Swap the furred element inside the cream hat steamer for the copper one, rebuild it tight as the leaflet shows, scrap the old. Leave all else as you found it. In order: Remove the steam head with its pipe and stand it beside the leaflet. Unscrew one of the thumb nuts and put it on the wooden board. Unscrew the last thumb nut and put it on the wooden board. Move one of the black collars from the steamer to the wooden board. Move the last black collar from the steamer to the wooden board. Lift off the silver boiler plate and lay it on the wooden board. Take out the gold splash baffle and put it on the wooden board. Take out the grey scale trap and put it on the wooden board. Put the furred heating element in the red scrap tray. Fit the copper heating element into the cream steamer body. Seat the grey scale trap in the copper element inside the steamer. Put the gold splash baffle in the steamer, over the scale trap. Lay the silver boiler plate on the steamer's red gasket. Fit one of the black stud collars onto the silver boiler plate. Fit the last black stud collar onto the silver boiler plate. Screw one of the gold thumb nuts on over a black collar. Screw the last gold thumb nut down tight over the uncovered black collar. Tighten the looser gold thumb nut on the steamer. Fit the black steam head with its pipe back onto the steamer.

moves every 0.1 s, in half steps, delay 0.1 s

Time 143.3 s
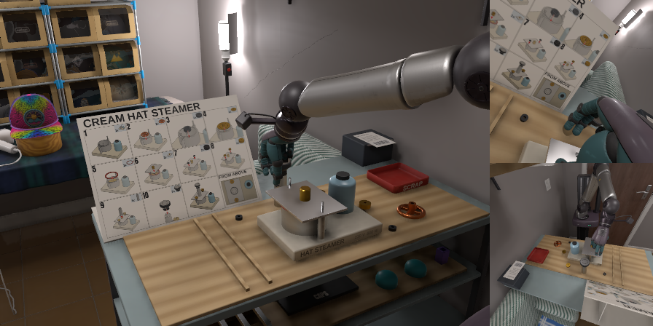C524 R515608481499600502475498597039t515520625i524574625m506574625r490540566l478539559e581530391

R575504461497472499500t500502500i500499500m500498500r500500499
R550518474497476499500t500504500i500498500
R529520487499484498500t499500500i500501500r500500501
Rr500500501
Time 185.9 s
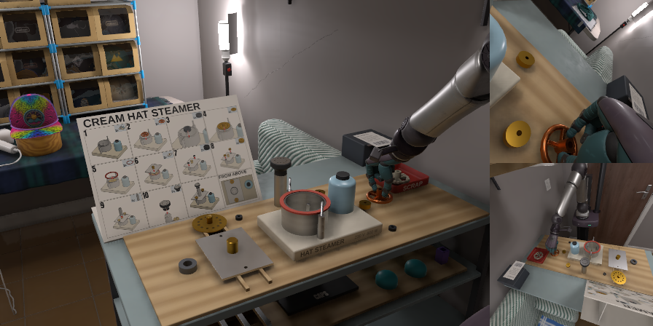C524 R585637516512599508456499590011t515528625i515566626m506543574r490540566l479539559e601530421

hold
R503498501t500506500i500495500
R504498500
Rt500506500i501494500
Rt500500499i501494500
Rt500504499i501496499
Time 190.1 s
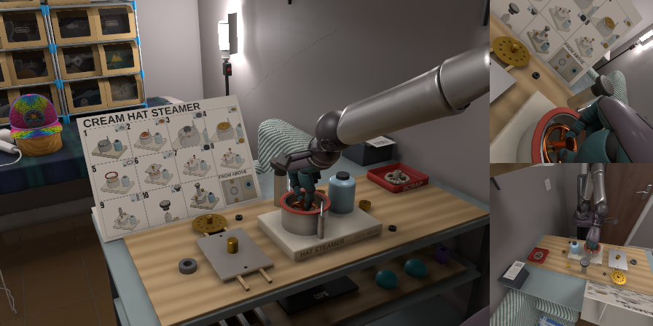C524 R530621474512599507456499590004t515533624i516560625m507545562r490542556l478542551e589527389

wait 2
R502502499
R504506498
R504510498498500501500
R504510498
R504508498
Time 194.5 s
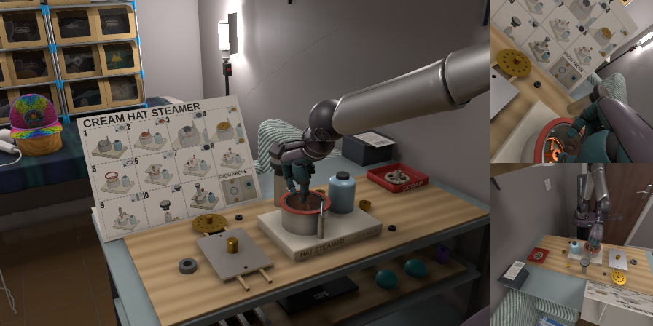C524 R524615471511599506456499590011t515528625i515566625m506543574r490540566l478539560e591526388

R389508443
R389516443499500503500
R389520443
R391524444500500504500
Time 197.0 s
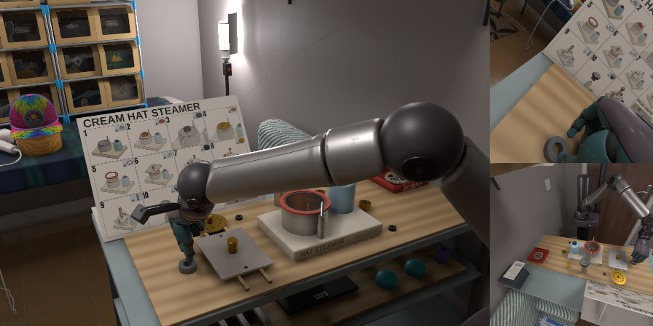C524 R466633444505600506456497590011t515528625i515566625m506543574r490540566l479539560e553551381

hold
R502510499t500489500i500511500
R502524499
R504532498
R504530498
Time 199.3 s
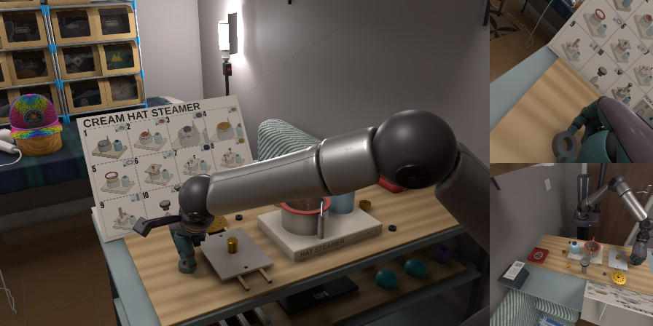C524 R466639444505600506456497590017t515525624i516571625m506543571r491540563l479539557e551553380

R504484498m500500497r500500497l500500497
R504472500m500500497r500500497
R516454506e516482497
R533436516m500500497r499501498l500501498
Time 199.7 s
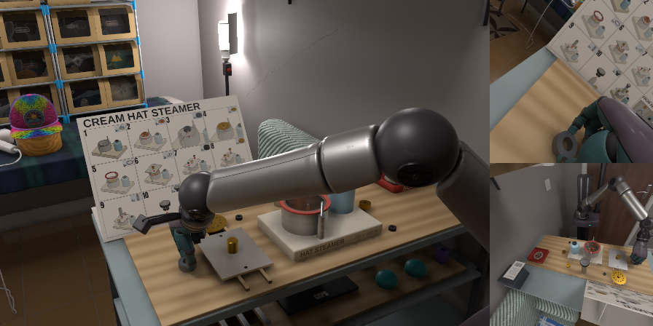C524 R466637443505600506456497590017t515525624i515571625m506543567r491540560l479539554e552552381

R558424528
R584424538
R603430547t500511497m500501498r500501499l500501499
R614438553
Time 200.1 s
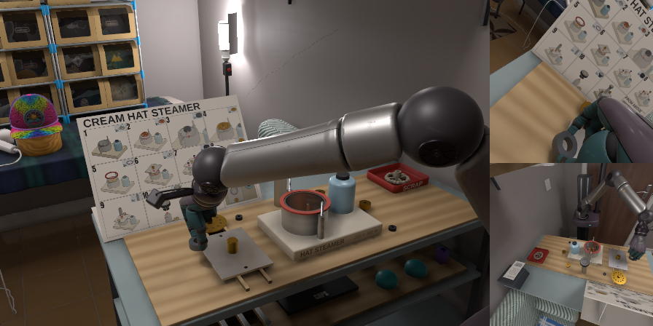C524 R474626447505600506456497590017t515525624i515571625m506543565r490540558l479540552e560544381

R618446556
R621454559m500501499r500501499l500501499
R623460558
R626466559
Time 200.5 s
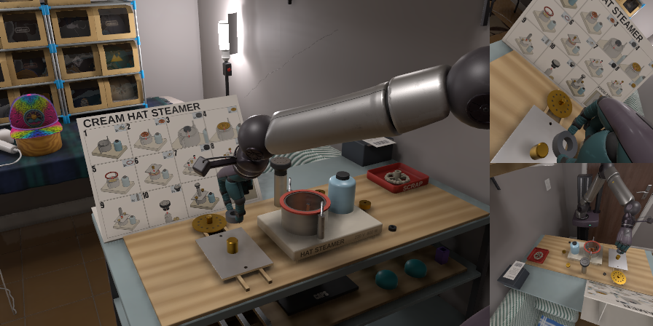C524 R493616457505600506456497590017t515525624i515571625m506545563r490541557l478541552e574534383

R626474559r499501499
R626482559
R617492554
R604504549
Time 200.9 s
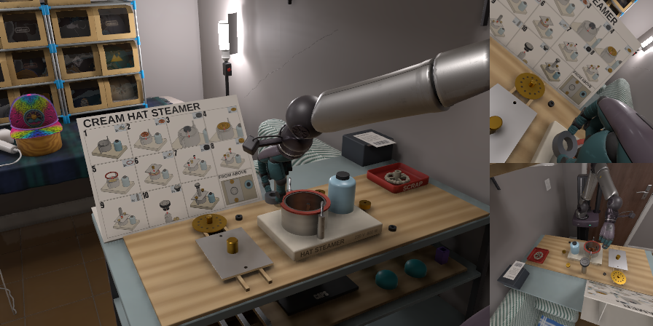C524 R515611467505600506456497590018t515525624i515571625m506545562r490542556l478541551e589527387

R579518536
R549530523
R524528509
R510518502
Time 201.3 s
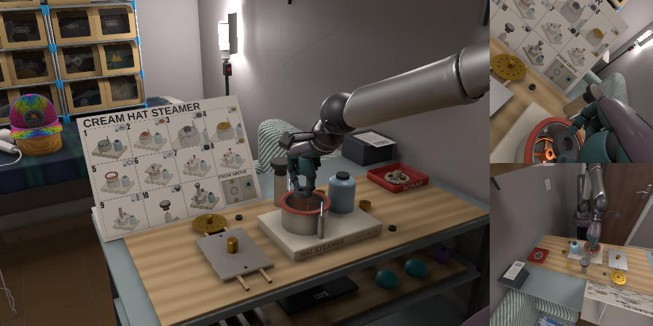C524 R529614474505600505456497590018t515525624i515571625m506545562r489542556l478542551e596525389

hold
hold
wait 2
R502502499
R504506498
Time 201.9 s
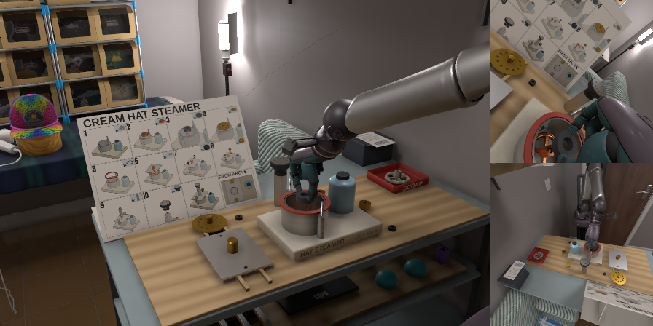C524 R530616474505600506456497590018t515525624i515571625m506545562r489542556l478542551e595525389

R504510498
R504512498
R503512497
R503512497503500501500
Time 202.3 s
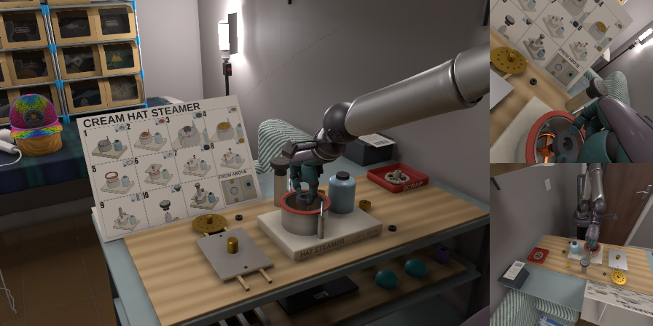C524 R530618474505600506456497590018t515525624i515571625m506545562r489542556l478542551e594525389

R503512497
R504512498
R502512499
R502512499
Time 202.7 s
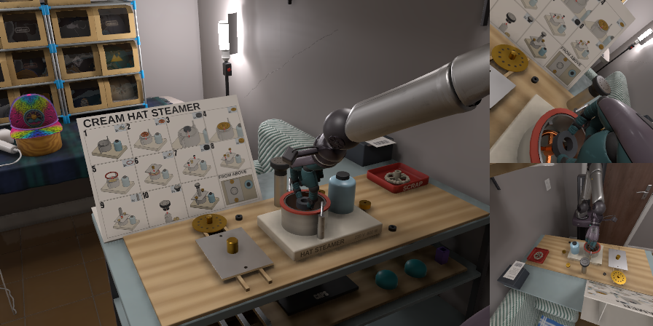C524 R530620473505600507456496590018t515525624i515571625m506545562r489542556l478542551e593526389

R504512498
R504512498
R504510498
R502508499
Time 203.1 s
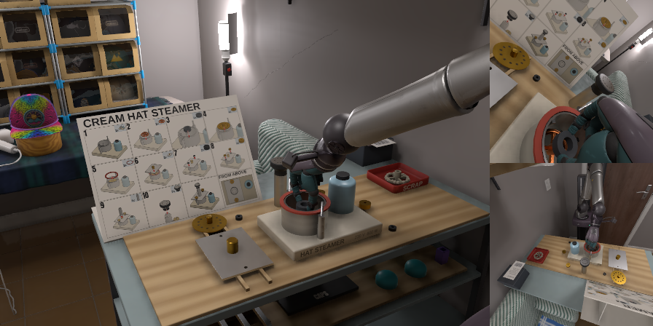C524 R530623473505600507456496590018t515525624i515571625m506545562r489542556l478542551e591526389

R502508499
hold
R504506500
R504506500
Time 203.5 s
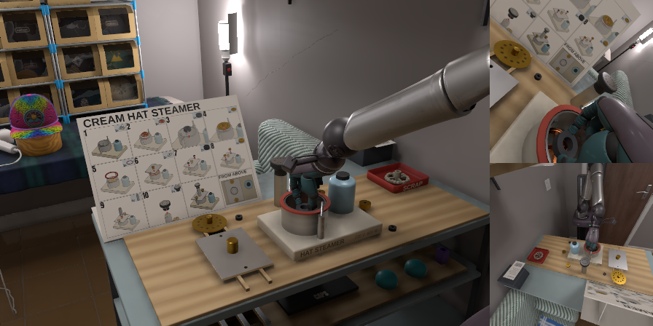C524 R530624473505600507456496590018t515525624i515571625m506545562r489542556l478542551e590526389

R504508500
R502510499
R502510499
R502510499
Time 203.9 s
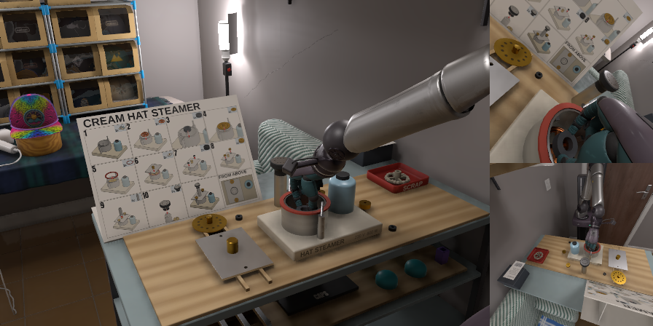C524 R530626473505600507456496590018t515525624i515571625m506545562r489542556l478542551e589527389

hold
hold
R504500498
hold
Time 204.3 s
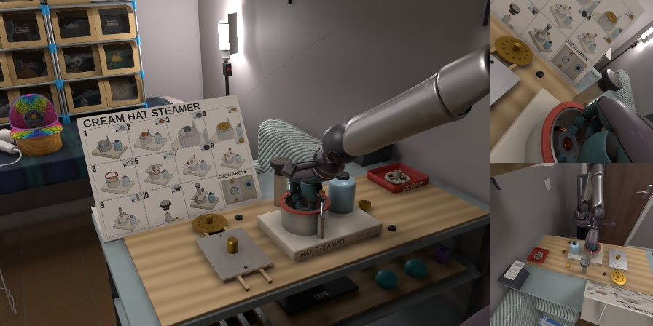C524 R530627474505600506456496590018t515526624i515571625m506545562r489542556l478542551e588527389

hold
Rt501505499i501494499
Rt500499500i500499500
Rt500498500i500502500
Rt500497500i500502500
R504500498
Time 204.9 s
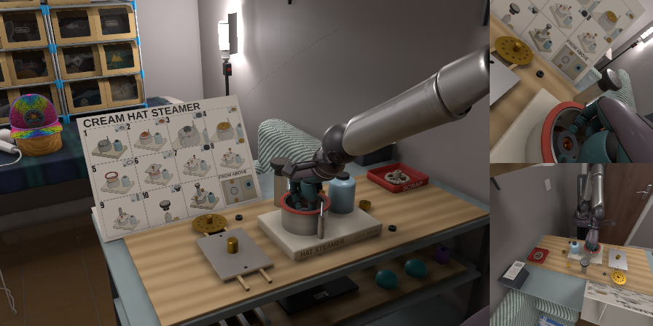C524 R530627474505600506456497590019t515525624i515573626m506545562r489542556l478542551e588527390

hold
R504486498t500496500i500499500
R504464498
R500438500t500495500
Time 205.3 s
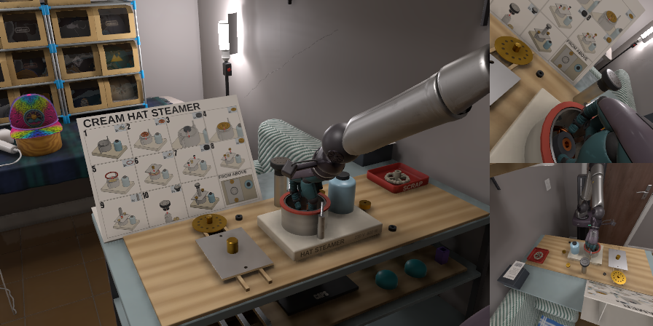C524 R530626474505600506456497590020t515525624i515573625m506545562r489542556l478542551e589527390

R494420501
R468422507m500499504r500498502l500499501
R430436515m500499506r500498506l501498505
R396462521497500499500r500500505l500499504
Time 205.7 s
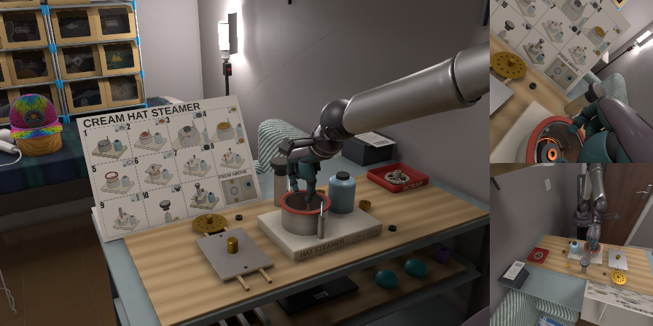C524 R527614474505600507456496590023t515521624i515573625m506544564r490541557l478541551e594525389

R376490525m500500506r500500504l501499503
R369512525m500500506l500500502
R369528525m500500502r500500502
R371538525m500500502r500500502l500500502
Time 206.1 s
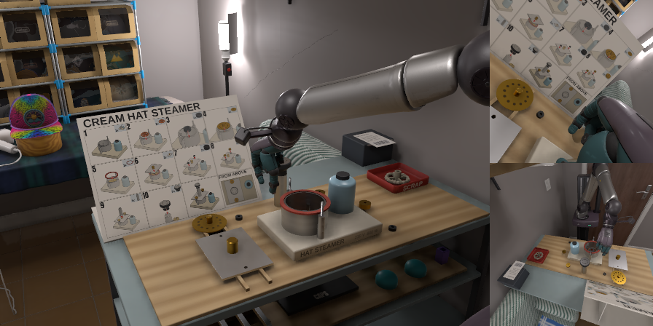C524 R506613479506600505456498590023t515521624i515573625m506544572r490541562l478540556e580531393

R376546525m500500502r500500502
R384554524m500500502r500500502l501500502
R396560521499500503500m500500502r500500502
R419560515m500500501
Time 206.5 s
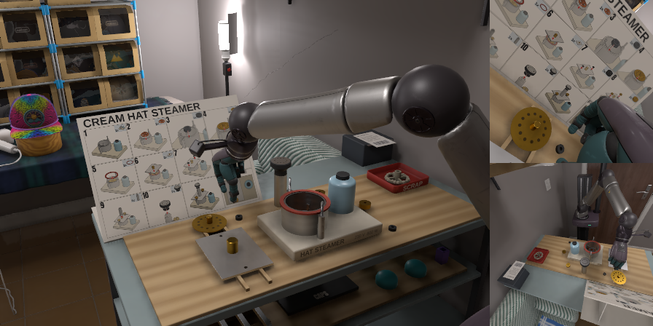C524 R484621483506600505456498590023t515521624i515573625m506544574r490541564l478540558e562543400

R446556510l500500501
R470542506r500499501
R488522503
hold
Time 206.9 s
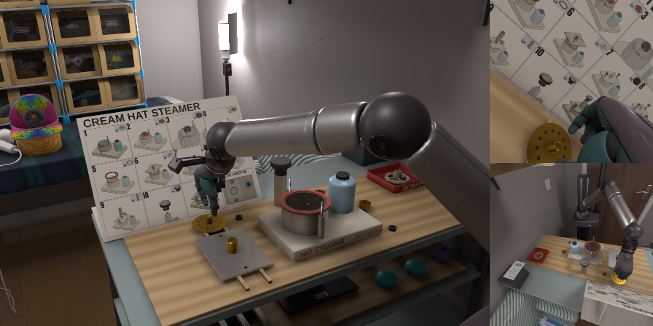C524 R474630485506600505456498590023t515521624i515573625m506544574r490540566l478540559e552554405

R502500499500500500500
hold
hold
Rt500504501i500495500
hold
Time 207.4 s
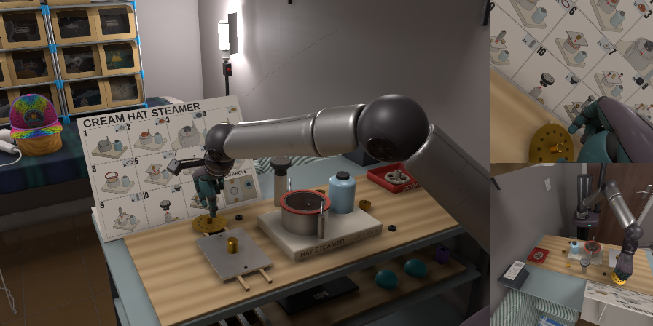C524 R474631485506600504456498590023t515521624i515573626m506544574r490540566l478540559e552555405

Rt500504500i500494500
Rt500505500i500495500
Rt500504499i500496499
Rt501508498i501493498m500500498r500501498l501500499
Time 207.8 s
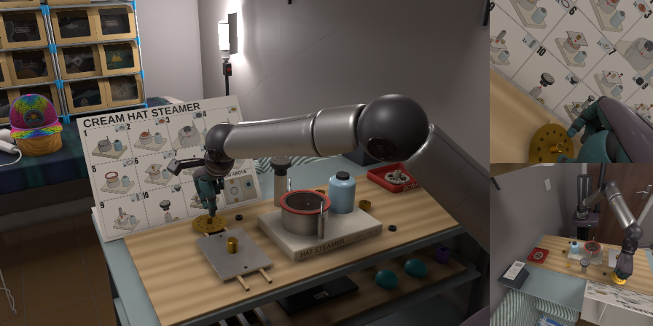C524 R474631485506600504456498590014t515526624i515566626m506544574r490540566l478540559e552555405

R504500498t500501500i500498500m499500500r501500500l501500500
R502510499t500503499i500495499m500500499r500500499l501500499
R502524499t501506499i501493499m500500497r500500497l500500497
R502532499t500499501i500502501m500500501r500500501l500500501
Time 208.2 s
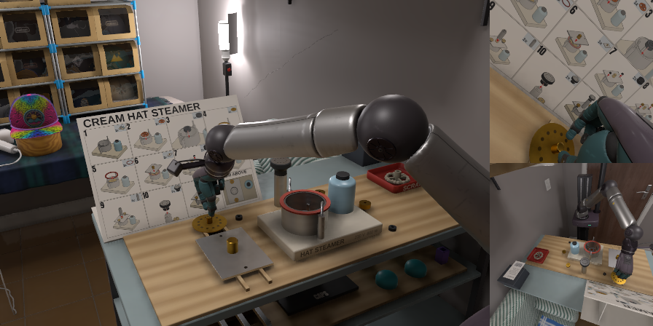C524 R474632485506600504456498590007t515530623i516561625m506543573r490540565l479539559e552555405

R504530498i499505501
R504520498m500500502r500500502l500500502
Rm500500501l500500501
hold
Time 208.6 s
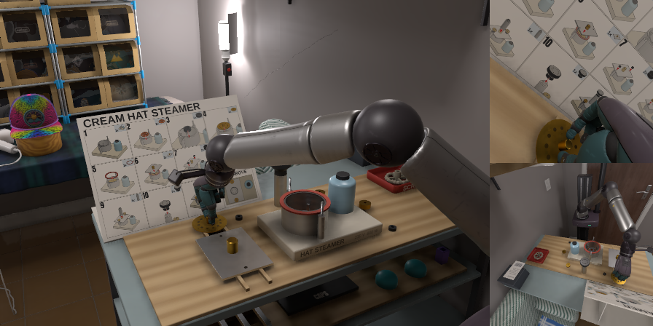C524 R474637485506600504456498590010t515529625i515564625m506544574r490540566l479539559e551557405

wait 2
R503498501t500506500i501496501
R505498502
Rt500506500i501495500
Rt500501499i501493499
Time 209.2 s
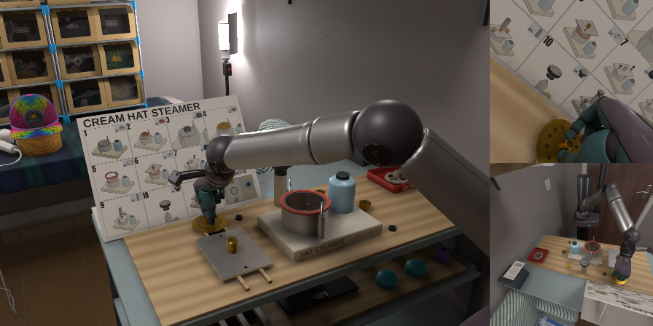C524 R474637485506600504456498590006t515532625i516562626m506543575r490540566l479539560e550557405

Rt500503499i500495499
Rt500507498i500493498m500500497r500500498l500500498
Rr500500497
Rm500500497l501500497
Rm500500497r500500497
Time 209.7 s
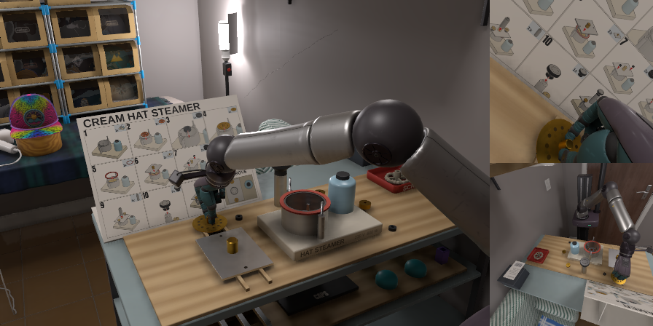C524 R474637485506600504456498590003t515533625i516559626m506544572r490540564l478539558e551557405

R502496499i501494498m500500497r500500497l501500498
R502494499
R502488499m500500497r500501498l500501498
R502480499
R506468499
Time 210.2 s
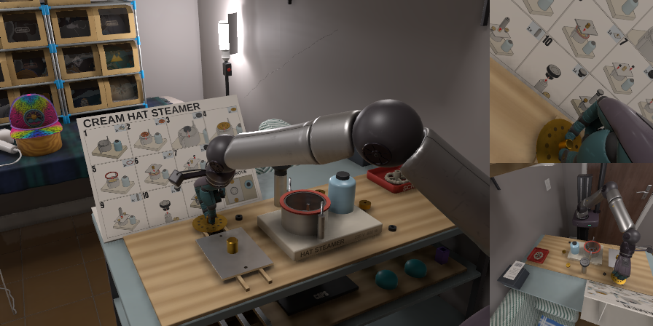C524 R474637485506600504456499590003t515533625i516559626m506544569r490540561l479540555e551557405

R516456497
R528442494
R544432490
R558428488
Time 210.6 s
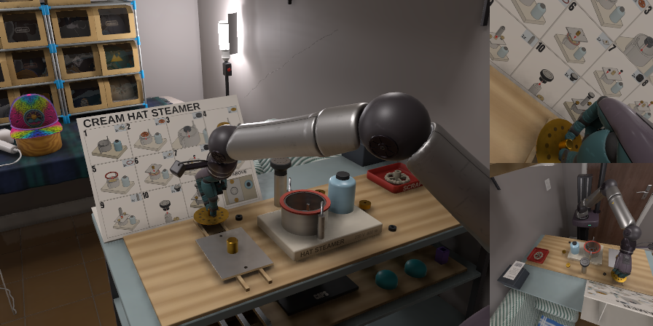C524 R476630485506600505456498590003t515533625i516559626m506544567r490541560l479540555e553553404

R571426487e553442471
R577428487e559442470
R580432483
R584436483
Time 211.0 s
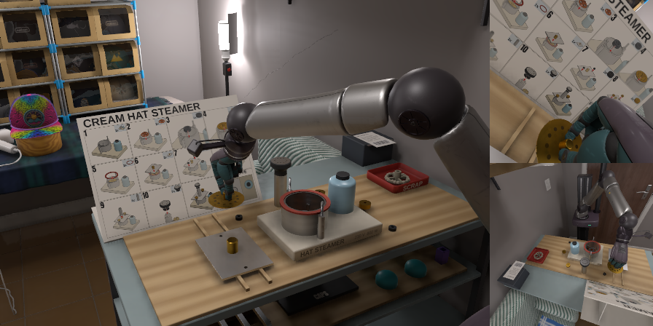C524 R487618483505600505456498590003t515533625i516559626m506544567r490541560l479540555e562543399

R586440483
R589444484
R592450482
R594456481
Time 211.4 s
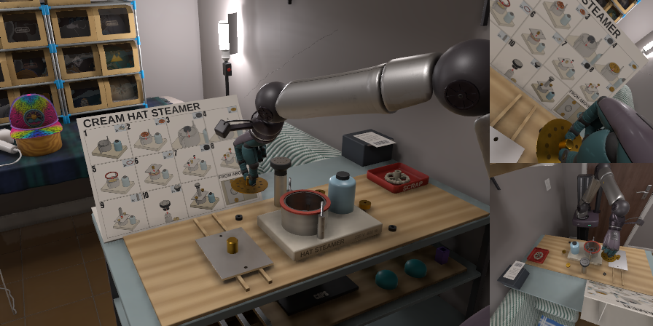C524 R501608480505600505456498590003t515533625i516559626m506544567r490541560l479540555e575534395

R598466480
R598478480
R594502481
R584526483
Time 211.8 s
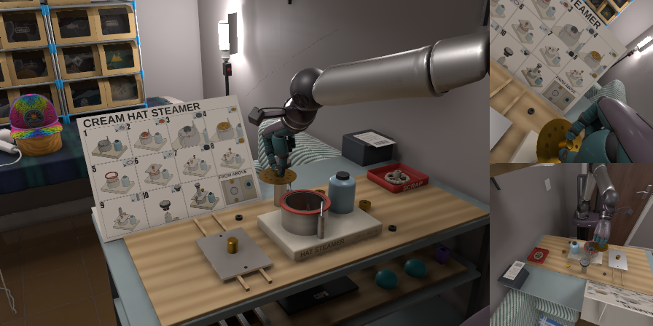C524 R517602477505600505456498590003t515533625i516559626m506544567r490541560l479540555e590527391

R564546488
R543554493
R524550496
R512542497
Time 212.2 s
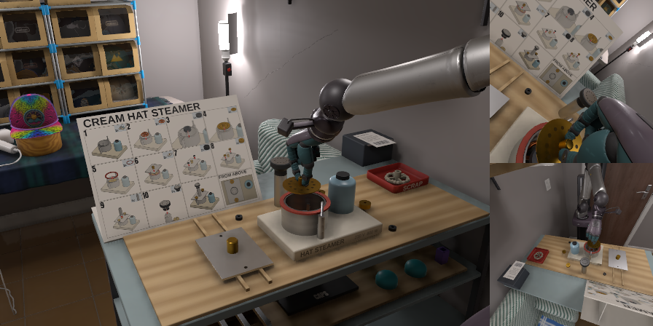C524 R529608474505600505456498590003t515533625i516559626m506544567r490541560l479540555e598524389

R506524498
R504510498
hold
hold
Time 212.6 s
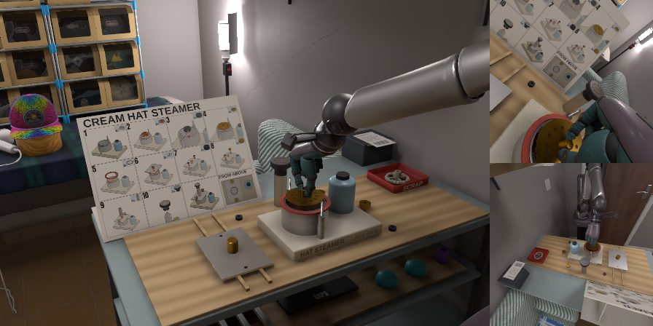C524 R530614474506600505456498590003t515533625i516559626m506544567r490541560l479540555e596525389

hold
R504500500498500501500
R504504500497500503500
R504508500495500504500
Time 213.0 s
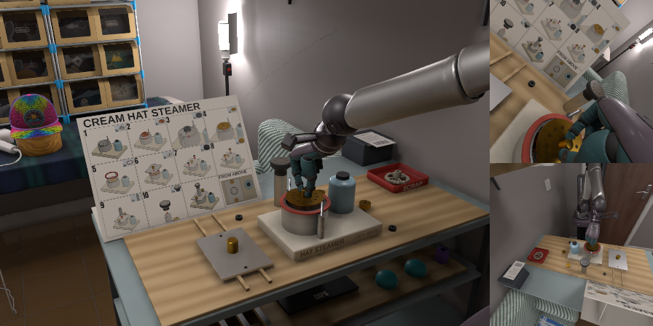C524 R530614474506600504456499590003t515533625i516559626m506544567r490541560l479540555e596525389

R504510500
R504508500
R504506498
R504504498
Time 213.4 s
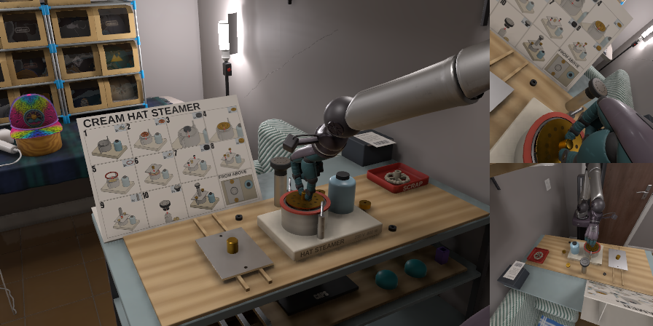C524 R530616474504600502456500590003t515533625i516559626m506544567r490541560l479540555e595525390

R504504498
R502506499
R503508501
R502508499
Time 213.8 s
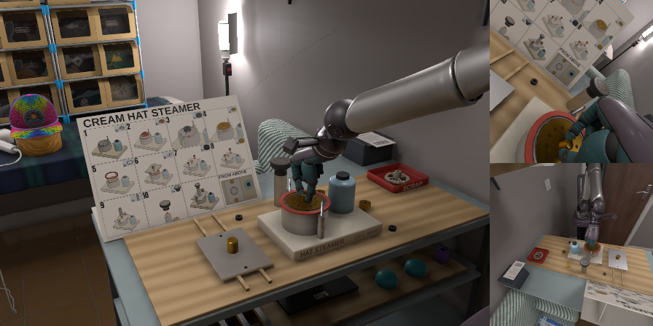C524 R530618474504600502456500590003t515533625i516559626m506544567r490541560l479540555e595525390

R504508498
R504510498
R504510498
R503510501
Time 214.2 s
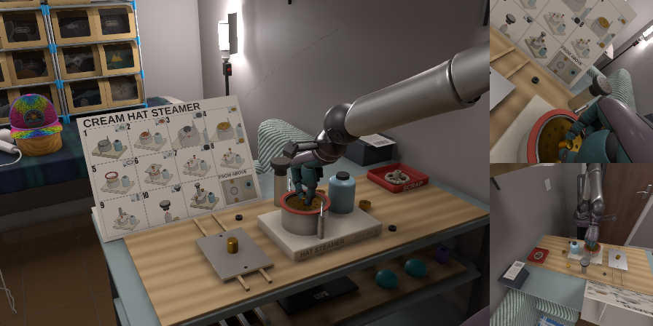C524 R530620474504600502456500590003t515533625i516559626m506544567r490541560l479540555e594525391

R502510499
R504512498
R504512498
R504512498
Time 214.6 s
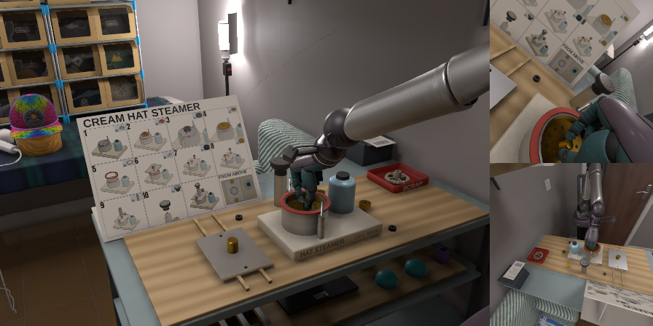C524 R530622474504600502456500590003t515533625i516559626m506544567r490541560l479540555e593526391

R502510499
R502508499
hold
hold
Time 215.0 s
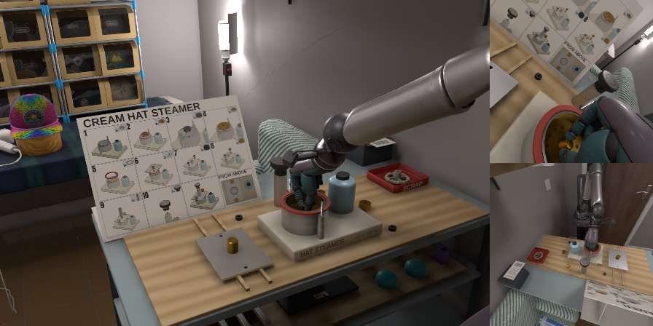C524 R530624474504600502456500590003t515533625i516559626m506544567r490541560l479540555e591526391

hold
Rt500504499i500497499
Rt500499500i500499500
Rt500498500i500502500
Rt500496500i500504500
Rt500496500
Rt500498500i499504500
Ri499502500m500500502r500500502l500500502
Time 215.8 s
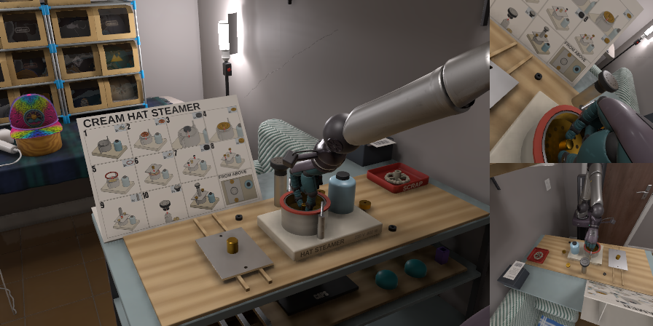C524 R530624474504600502456500590009t515530625i516562626m506544567r490541560l479540555e591526391

Rt500501500m500501503r500500503l500499504
R504488500m500501504r500500504
R504470500m500501503r500500502l500499503
R504448500m500500502r500500502
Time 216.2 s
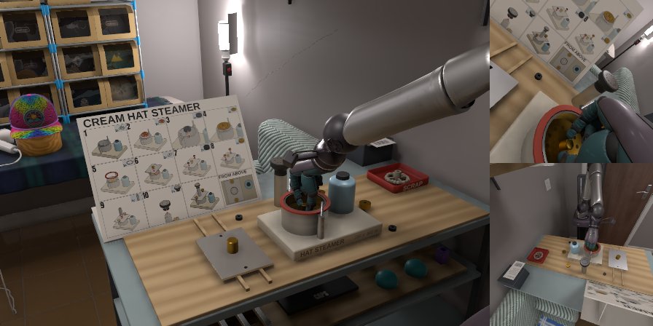C524 R530624474504600502456500590010t515529625i515564626m506544570r490541563l479540558e591526391

R504432498m500500502r500500502
R504428498
R502432499m500500502
R502450499
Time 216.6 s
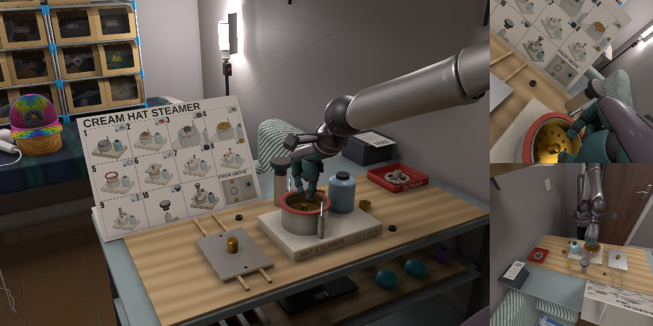C524 R530614474504600502456499590010t515530625i515564626m506544572r490541565l478539559e597525390

R502472499m500499501
Rm500499501
hold
hold
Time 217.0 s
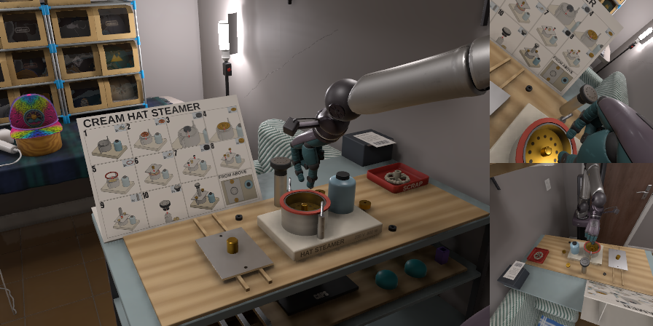C524 R530608474504600502456500590010t515530625i515564626m507544574r490541566l478539559e600524389

hold
Rt500496501i500506501m499500504
Rt500483502i501519502m499501520
Rt500469501i504531501m498522542
Rt500464498i506533498m498555545
Rt500473496i506524496m500555529
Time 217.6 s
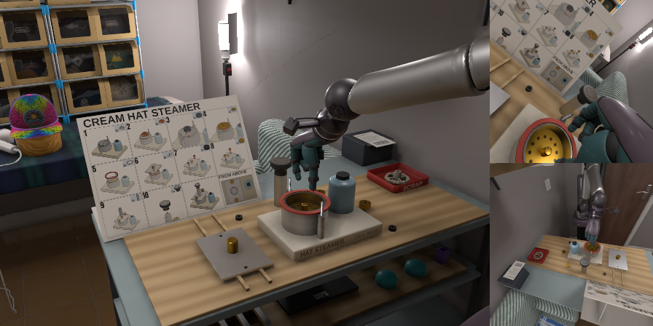C524 R530608474504600502456500590035t515514627i516582628m505545596r490541566l478539559e600524389

Ri505512497m502542509
Ri503504499m502518500
hold
R501498497t500505501i501495501m500494499
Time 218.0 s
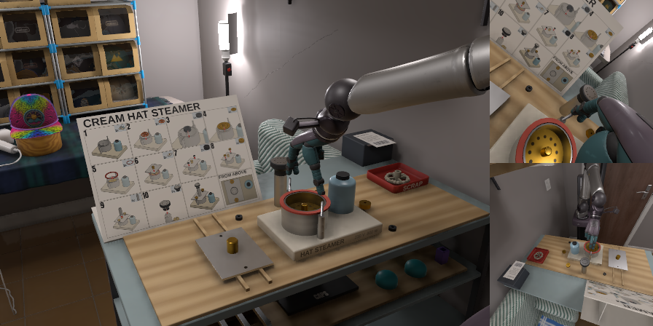C524 R530608474504600502456500590096t515488623i523606624m506603626r490541566l478539559e600524389

R485494489498500501500t500512502i500488501m500489500
R463492479499500503500t500516501i500487501m500488500
R433502466499500503500t500513500i500489500m500488500
R410516454499500503500t500510500i500489500m500488500
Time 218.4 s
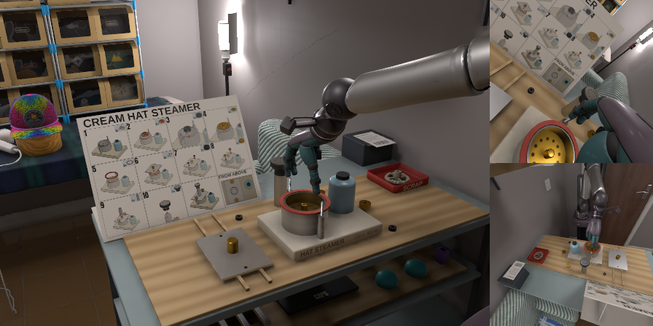C524 R527607473503600502456500590081t515499625i523594626m506595625r490541566l478539559e599524389

R397532446t500512500i500489500m500488500
R393542444499500503500t500514500i500489500m500488500
R395552443i500489500m500489500e411532481
R398558446499500503500t500508500i500495500m500495500e411538480
